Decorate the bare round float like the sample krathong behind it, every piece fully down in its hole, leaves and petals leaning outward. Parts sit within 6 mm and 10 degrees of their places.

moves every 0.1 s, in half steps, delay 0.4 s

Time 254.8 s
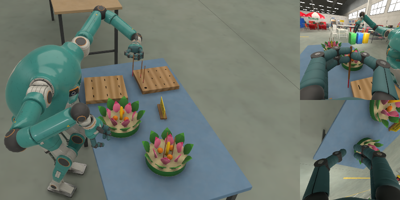C540 R473753479534591524542463583017t500482646i512516646m488517646e388737460 L501749640494500400400500506000t500510629i512493631m488493630e444722729

L479476376500520500500e598500425
L479486376500520500500
L477492375500522500500
L479510377500524500500
L481532384500524500500e575508379
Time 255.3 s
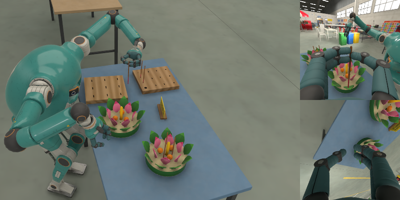C540 R473753479534591524542463583017t500482646i512516646m488517646e388737460 L495738606475500403403500525000t500510629i512493631m488493630e467724718

L487566405500520500500e558520393
L491594432498518499500
L495608465497512501500
L499606485500506500500
L499580496
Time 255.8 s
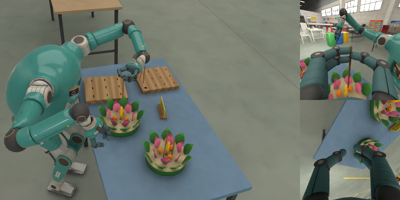C540 R473753479534591524542463583017t500482646i512516646m488517646e388737460 L489739570452500412412500548000t500510629i512493631m488493630e491726690

L500552500
L499526502
L500508500i500503499m500503498
L500498500500500500500
L500498500
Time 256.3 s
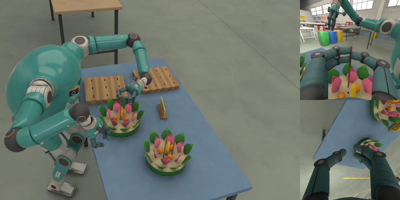C540 R473753479534591524542463583017t500482646i512516646m488517646e388737460 L487764560444500417417500556000t500510629i512493631m488493630e499740675

hold
hold
hold
hold
L499508497
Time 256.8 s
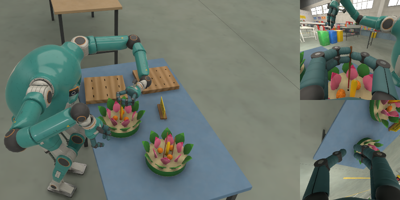C540 R473753479534591524542463583017t500482646i512516646m488517646e388737460 L487768560444500417417500556000t500510629i512494631m488493630e499742675

L499514497
L499520497
L501520498
L500518500
L500512500
L500508500
L500506500
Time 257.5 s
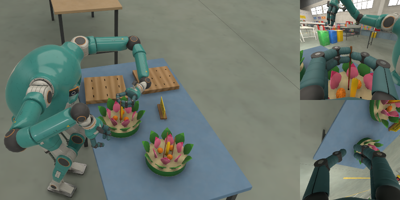C540 R473753479534591524542463583017t500482646i512516646m488517646e388737460 L487771559444500417417500556000t500510629i512494631m488493630e499744674

hold
hold
hold
L502506501
L501512503
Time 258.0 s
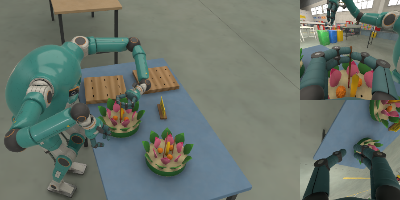C540 R473753479534591524542463583017t500482646i512516646m488517646e388737460 L487773559444500417417500556000t500510629i512494631m488493630e499746674

L501520503
L500522500t500498499m500502499
L500516500t500499500i500501500m500501500
L500508500t500501500i500499500m500499500
Lt500502500i500497500m500497500
Lt500504500i500496500m500496500
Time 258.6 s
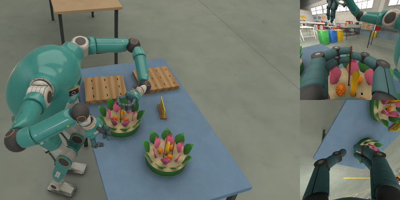C540 R473753479534591524542463583017t500482646i512516646m488517646e388737460 L487776560444500417417500556000t500510629i512494631m488493630e499747674

Lt500506500i500491500m500492501
hold
hold
Lm500497500
hold
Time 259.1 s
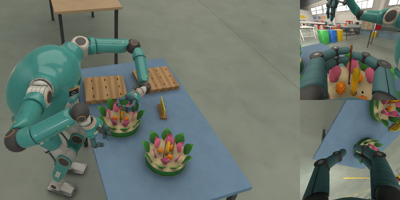C540 R473753479534591524542463583017t500482646i512516646m488517646e388737460 L487778560444500417417500556004t500512630i512492631m488491630e499749673

L506492508
L513482519
L518470535503496499500
L522464549507490498500
L524466575511482497500
L526476601514474496500
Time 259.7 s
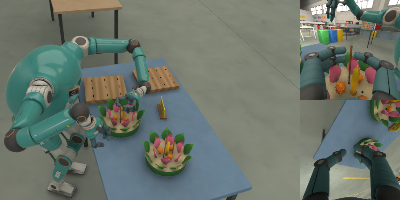C540 R473753479534591524542463583017t500482646i512516646m488517646e388737460 L487778560444500417417500556016t500517630i512484631m488484631e499748674

L526482616512472495500
L526486620510474495500
L526488620508476496500
L526490620507476498500
L526492620504476499500
